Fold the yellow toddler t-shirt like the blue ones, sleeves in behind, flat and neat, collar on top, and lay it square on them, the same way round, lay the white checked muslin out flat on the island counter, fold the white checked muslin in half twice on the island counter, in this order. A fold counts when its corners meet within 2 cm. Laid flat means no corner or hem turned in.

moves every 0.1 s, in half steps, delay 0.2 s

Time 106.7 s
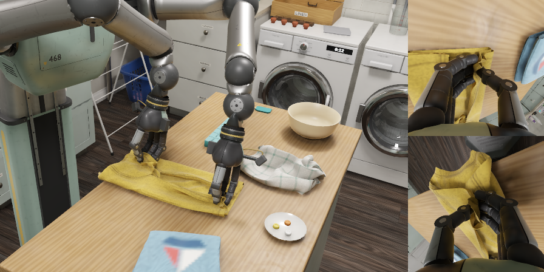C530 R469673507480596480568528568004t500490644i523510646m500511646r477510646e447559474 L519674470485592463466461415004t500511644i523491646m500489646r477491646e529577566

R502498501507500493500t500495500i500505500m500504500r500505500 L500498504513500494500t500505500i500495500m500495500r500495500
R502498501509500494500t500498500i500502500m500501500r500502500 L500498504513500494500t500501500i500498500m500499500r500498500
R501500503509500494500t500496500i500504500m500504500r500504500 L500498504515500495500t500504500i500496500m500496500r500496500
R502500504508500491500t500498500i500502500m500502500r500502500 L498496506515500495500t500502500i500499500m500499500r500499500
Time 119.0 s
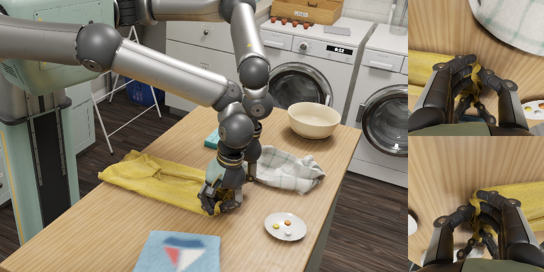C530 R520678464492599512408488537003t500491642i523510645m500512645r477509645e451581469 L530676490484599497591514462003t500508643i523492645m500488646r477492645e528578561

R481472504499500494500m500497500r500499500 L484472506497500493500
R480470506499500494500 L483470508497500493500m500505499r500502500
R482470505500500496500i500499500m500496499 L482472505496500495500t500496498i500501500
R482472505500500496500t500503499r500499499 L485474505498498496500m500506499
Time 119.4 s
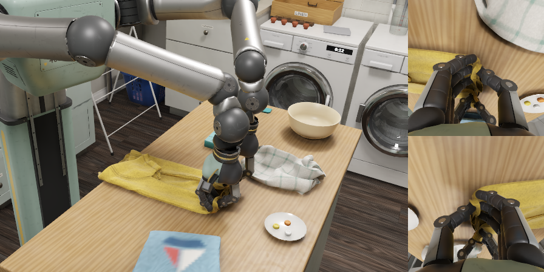C530 R517674465495599512408491537002t500492642i523508645m500512646r477509646e446573462 L528672491488599495592509462002t500508643i523493645m500488646r477493645e529575565

R482474505499500494500 L485474505498500496500m500506498
R486480503 L488480504498500496500t500496498i500501500r500501500
R492488502r500499500 L492490502e498492499
Lr500501500e497494493
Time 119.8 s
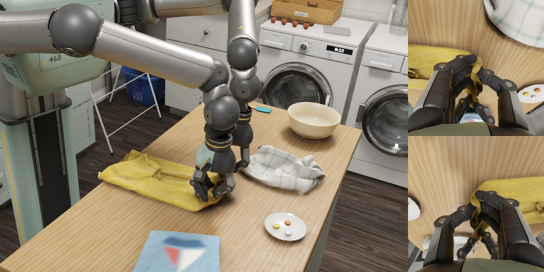C530 R514668466499599511407495538002t500492642i523508645m500511646r477508645e442568457 L525667492491599492592506462002t500508643i523493645m500488647r477494645e529573569

Lt500495498m500506498
Rm500496499
hold
hold
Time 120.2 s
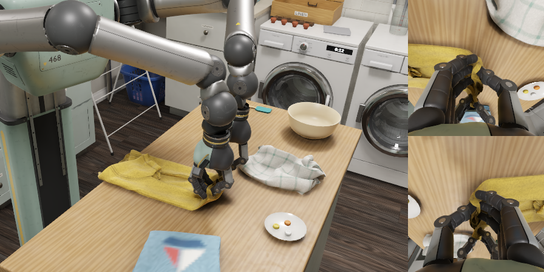C530 R514667466499599511407495537002t500492643i523508645m500511646r477507645e442568457 L525666492491599492592505462002t500508643i523494645m500488647r477494645e529572569

Ri500499500 L496496500
Lr500501500
hold
hold
Rt500504499
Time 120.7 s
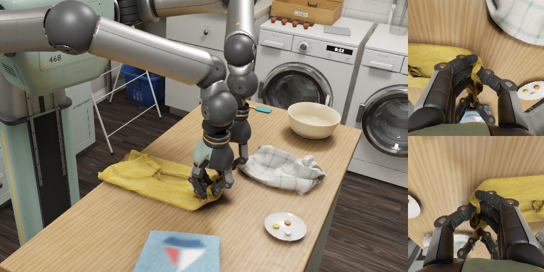C530 R514667466499599511407495537002t500492643i523507645m500511646r477507645e442568457 L525666492491599492592505462002t500508643i523494645m500488647r477495645e529571569

R489488502499500497500 L489488502
R474470507r500499500 L476470508499500497500
R462460511498500496500i500499500m500495499 L464460512499500494500
R457458515499500494500 L458458513499500494500
R457462515r500499500 L458462513498500496500
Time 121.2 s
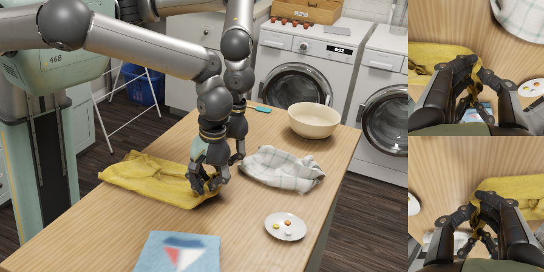C530 R510662467501599510407497537002t500492643i523507645m500511646r477507645e437562452 L521661494493599492592503462002t500508643i523494645m500488647r477495645e528569571

R455468514499500497500r500498500 L457466515498500496500e495476511
R454472516498500496500t500505498i500499500 L457472515e491464506
R451474516498500496500m500495498e467486469 L453474517499498497500e490466505
R449476517498500496500e466488471 L448476518499498494500
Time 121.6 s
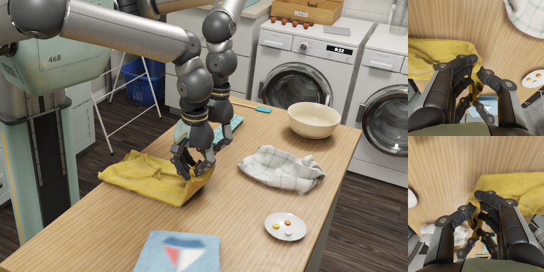C530 R501655471504599510407500538001t500492643i523506645m500511647r477506645e429556445 L512654497496599490592500462002t500508643i523494645m500488647r477495645e527563574

R448480518499500497500m500494498 L446478520
R446482520499500497500 L446480520499500497500
R446488520498500496500 L449488520498500496500
R446494520498500496500 L449494520498500496500
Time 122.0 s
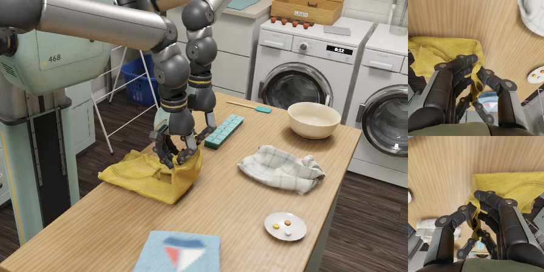C530 R490651475507599508407504538001t500492643i523506645m500511647r477506645e421553439 L501649501500599489593496463002t500508643i523494645m500488647r477495645e526558576

R448500518 L449498520499500497500
R449506520501500498500 L449504520
R450510518499500497500 L449510520e493496481
R450514518 L450514518499500497500
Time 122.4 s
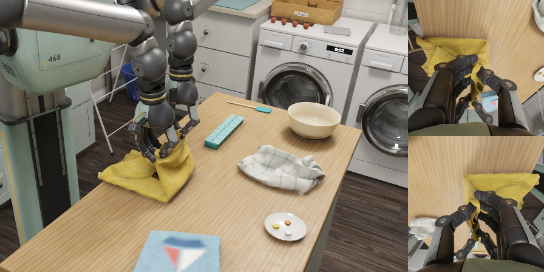C530 R479650480510599507408507538001t500492643i523506645m500511647r477506645e415552434 L490649506502599488593494463002t500508643i523494645m500488647r477495645e525557574

R452516519 L452514519
R455518518500500500500e491504492 L454516520
R458518518499500497500 L458518518498500499500
R461516516 L460518514
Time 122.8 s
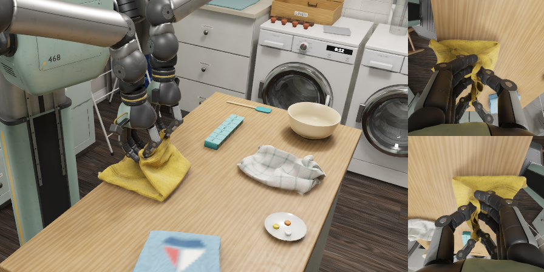C530 R469654484511599507408508538001t500492643i523506645m500511647r477506645e412553432 L480653510503599488593492463002t500508643i523494645m500488647r477495645e524557569

R462518514500500500500 L462518514
R465518513501500503500 L465518513502500501500
R465520513 L465518513
R468522513 L468520513
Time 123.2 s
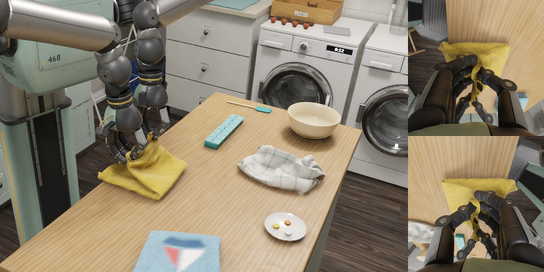C530 R461658487511599507408508538001t500492643i523506645m500511647r477506645e411555430 L472657513504599488593492463001t500508643i523494645m500488647r477495645e523558563

R468522513501500503500 L468522513501502503500
R472520510 L471522512e512566477
R478518508 L477518509e524626477
R483518508 L484518506e518616483
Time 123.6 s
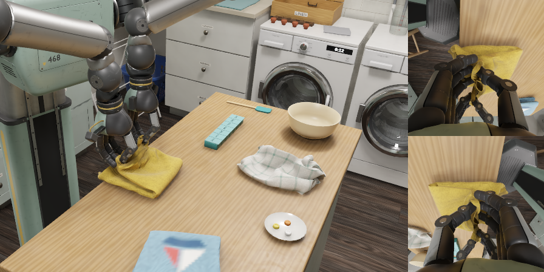C530 R455663489510599507408507538001t500492643i523506645m500511647r477506645e412558430 L465662515502599488592493462001t500508643i523494645m500488647r477495645e523565557

R483518508 L484520506502498501500e504568483
R480520509502500501500 L480522509502500501500
R478520508 L480520506
R485512505 L488512504
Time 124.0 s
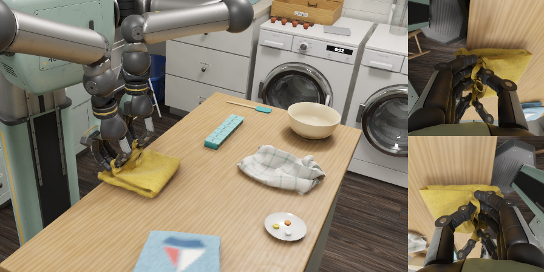C530 R451667491509599508408506538001t500492643i523506645m500511647r477506645e414561429 L462666517501599489593495463001t500508643i523494645m500488647r477495645e525583553

R496502502 L496502502
hold
hold
hold
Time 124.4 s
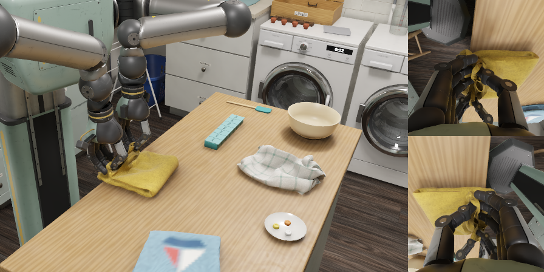C530 R450669491509599508408506538001t500492643i523506645m500511647r477506645e414562429 L461668517501599489593495462001t500508643i523494645m500488647r477495645e525584551

hold
R500498500
R502498501
hold
hold
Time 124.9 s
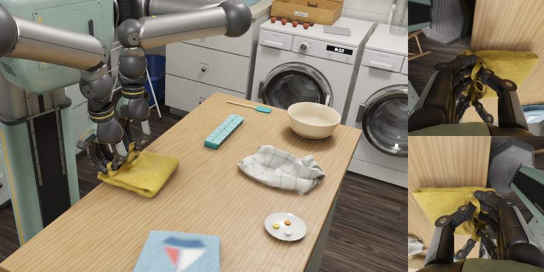C530 R450669491509599508408506538001t500492643i523506645m500511647r477506645e414562429 L461668517501599489593495462001t500508643i523494645m500488647r477495645e525584551

hold
R497500501500500504500 L498500503501500503500
R496500502500500507500t500501500i500502500m500497499r500502500 L497500505501500506500t500499500i500498500m500504499r500498500e505492518
R497502505502500508500t500495501i500506501m500501500r500506501 L497500505503500507500t500505501i500495501m500500499r500494501e505484518
R495502504503500507500t500495501r500505501 L495500504503500507500t500505501e505486515
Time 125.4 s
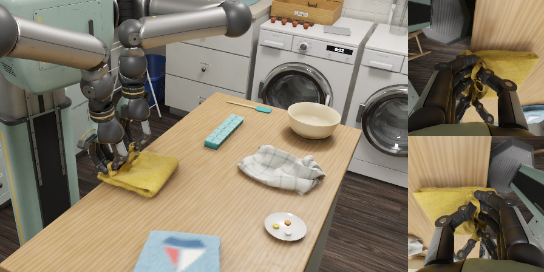C530 R450669491507599508407504538001t500492643i523506645m500511647r477506645e415562429 L460668517500599489593496462002t500508643i523494645m500488647r477495645e525583553

R493500503503500507500t500491501i500507501m500504500r500507501 L493502503503500507500t500509501i500493501m500497499r500493501e505490515
R493500503503500507500t500495501i500503501m500501500r500503500e502498504 L493502503505500508500t500505501i500497500m500499500r500497500e503490514
R493502503502500508500t500495501i500504500m500504500r500505500 L493500503505500508500t500505500i500495500m500496500r500495500
R492500505500500507500t500498500i500502500m500502500r500502500 L493500503503500507500t500502500i500498500m500498500r500497500e504488512
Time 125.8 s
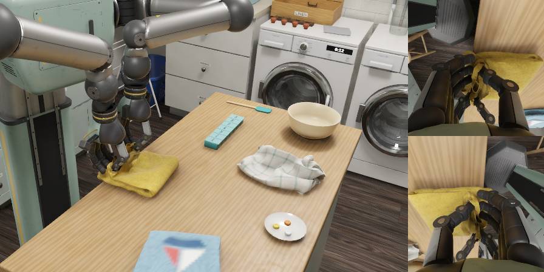C530 R449670492502599510407498538010t500486644i523513646m500513647r477512647e415563430 L460669518495600492593502462009t500514644i523488646m500487646r477488646e526580555

R492502505503500507500t500495500i500505500m500505500r500505500 L491504506503500507500t500505500i500495500m500495500r500494500e500486507
R491500503503498507500t500499500i500502500m500501500r500502500 L491500503503502507500t500502500i500498500m500498500r500498500e502488508
R491502503503498507500t500496500i500504500m500504500r500504500 L491500503503502507500t500505500i500495500m500495500r500495500
R490502505502500508500t500498500i500502500m500501500r500502500 L491500503503500507500t500502500i500498500m500498500r500498500
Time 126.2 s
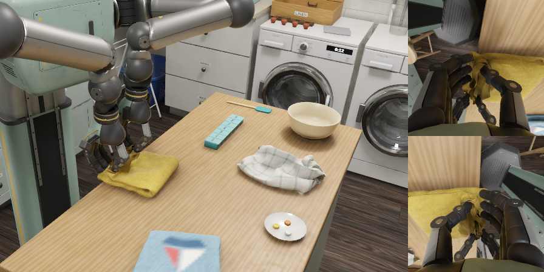C530 R448670493496599512408492537018t500482645i523516646m500517647r477516646e416563430 L458669519489599495592508462017t500518645i523484646m500484646r477483646e526578557

R488500507502500508500t500495500i500505500m500505500r500505500 L490500505503500507500t500505500i500495500m500495500r500495500
R486500507503500507500t500498500i500501500m500501500r500501500 L486500507505500508500t500502500i500498500m500498500r500498500
R481500507503500507500t500496500i500503500m500504500r500503500 L483500508505500508500t500503500i500497500m500497500r500497500
R478500508503500507500t500498500m500501500r500501500 L478500508503500507500t500502500
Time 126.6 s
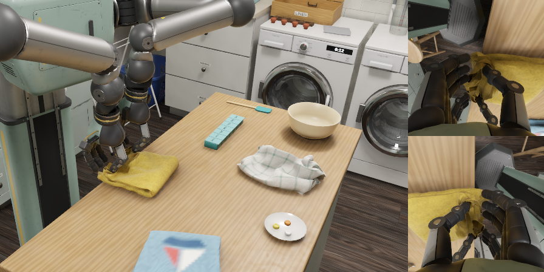C530 R445671494490599513408486536024t500478645i523520646m500520647r477520646e417564430 L456670520484599497591514462025t500522645i523480646m500480646r477479646e527579558

R477500509502500508500t500498500i500503500m500503500r500503500 L477500509502500508500t500502500i500498500
R477500509502500508500m500501500r500502500 L477500509502500508500t500502500m500498500r500499500
R480500509503500507500t500498500m500502500 L480500509503500507500r500499500
R484500506503500507500i500501500r500501500 L484500506503500507500i500499500r500499500
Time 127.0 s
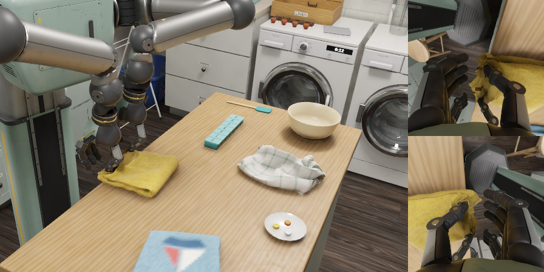C530 R441671495485598515409480536029t500476645i523523647m500522647r477522647e417565430 L452670521478598500590520462029t500524645i523477646m500478646r477477646e527582559

R487500506505498508500 L488500504503500509500t500501500
R491498503503498507500t500499500i500501500m500501500r500501500 L491500503t500502500i500498500m500498500r500498500
R495494504501500506500t500498500i500502500m500502500r500502500 L495494504502500504500
R499486502 L498486503t500502500i500498500r500498500
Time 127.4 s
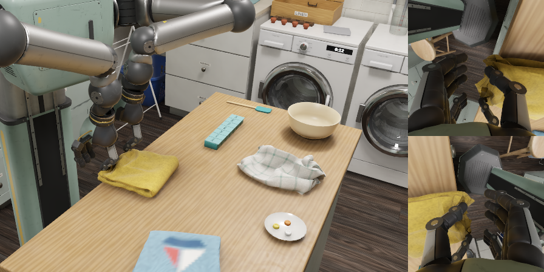C530 R438671497479596518410474535032t500475645i523524647m500524647r477524647e417566430 L449670522473596502589526463031t500525645i523476646m500476646r477476647e528584560

R499476502t500498500i500502500m500502500r500502500 L499476502t500502500i500498500m500498500r500498500
R500468500 L500468500t500502500i500498500r500498500
R501462498t500497500i500503500m500502500r500503500 L503462499t500503500i500498500m500498500r500498500
R504462498i500502500 L506462499t500502500i500498500
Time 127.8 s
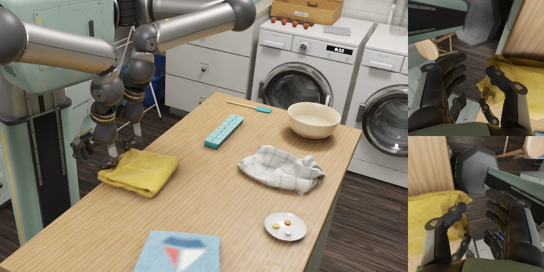C530 R438667497478596518410472535036t500473645i523526647m500526647r477526647e416563430 L449666523472596503589527463036t500527645i523474646m500474646r477474647e528580561

R503476499 L504478500
hold
R499498502 L497498501
hold
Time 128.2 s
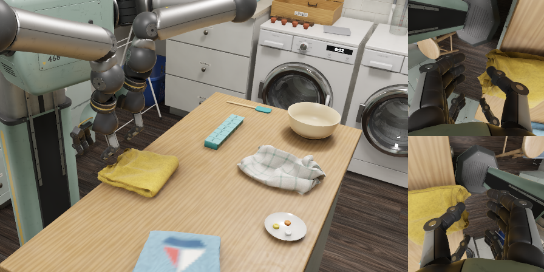C530 R439661496478596518410473535039t500470645i523528647m500527647r477528647e414560430 L450660523472596503589527463039t500529645i523472646m500472646r477472647e528577563

R500498500 L500500500
R517500492501500503500 L516500494501500503500
R536502485502500504500i500501500m500501500e512498510 L533502486501500506500t500501500m500499500r500499500e509502534
R544502483504500505500 L542502482500500507500
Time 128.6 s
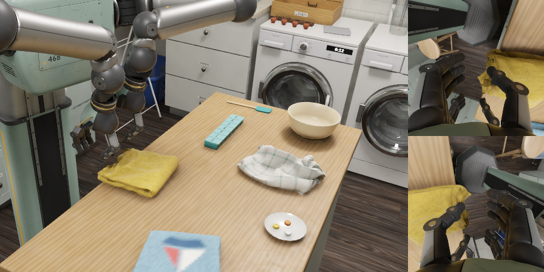C530 R439661496477596518410472535040t500470645i523528647m500527647r477528647e414560430 L450660522471596503589528463039t500530645i523472646m500472646r477472647e529577565

R545500482503498507500 L545502482501500506500
R544500483503498507500 L542502482503500507500
R542502482503500507500t500499500m500501500r500501500 L541502481503498507500i500499500
R542502482502500504500 L541502481501498506500
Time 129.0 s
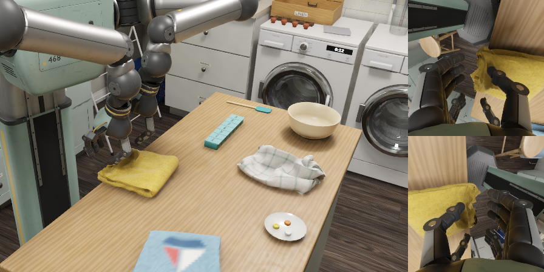C530 R449662492473594520412467533041t500470645i523528647m500528647r477528647e419560433 L460661518467594504587532463041t500530645i523472646m500472646r477472647e530578571

R544500481502500504500 L541502481501500506500
R542500482503498507500 L541500481501500506500
R542502482503498507500i500501500 L541500481501500506500t500501500i500499500m500499500r500499500
R542502482502500504500 L541502481501500506500
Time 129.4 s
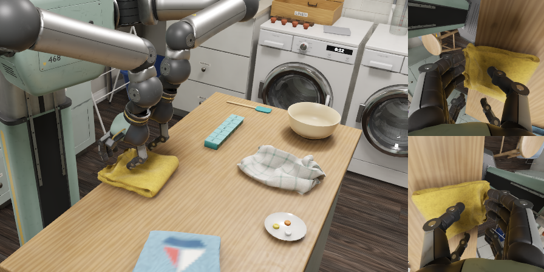C530 R459662487468592523413462532042t500469645i523529647m500529647r477529647e424561438 L469661513462592505585538464041t500530645i523471646m500472646r477472647e531579574

R542500482502500504500 L541502481503498507500e499494494
R542502482503500507500 L541502481503498507500
R542502482503500507500t500499500i500501500m500501500r500501500 L539500480501500506500t500501500m500499500r500499500
R542502482502498504500 L539502480501500506500
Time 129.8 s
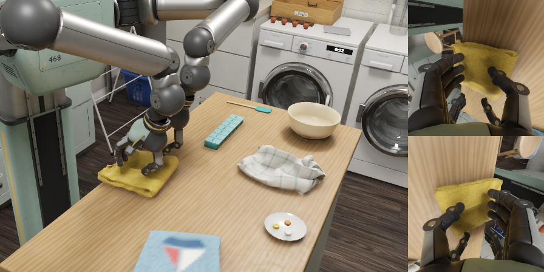C530 R469663483464590524415457531042t500469645i523529647m500529647r477529647e432562445 L479662509457590506584543466042t500531645i523471646m500471646r477471647e531579574

R540500483502498504500 L538500482502500504500e496492481
R524500489 L523500491501500503500e496488488
L505498496
hold
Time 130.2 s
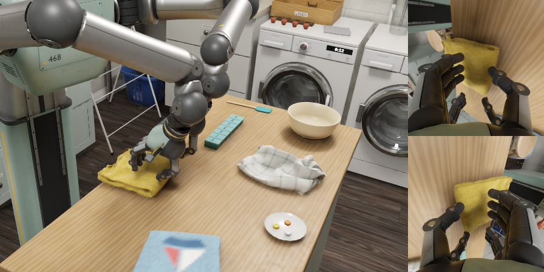C530 R478663479460588526416453529043t500469645i523530647m500530647r477530647e439563453 L488662505453588508582547466044t500531645i523470646m500470646r477470647e530577571

hold
hold
hold
L500500500
